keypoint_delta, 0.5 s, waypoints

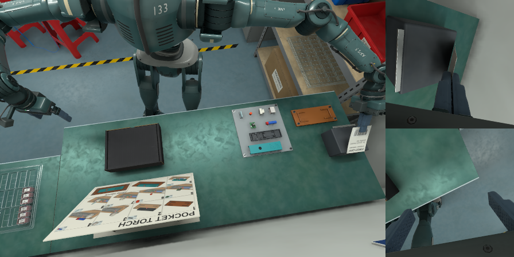R -547 644 293, 0 100 -1, -99 0 11, 109. L 650 675 252, 9 70 -71, 8 -71 -70, 0. Base. Camera 819, -1 94 35, 100 1 0

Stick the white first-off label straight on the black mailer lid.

R500500500 L500448501499502502499496496 B500500500
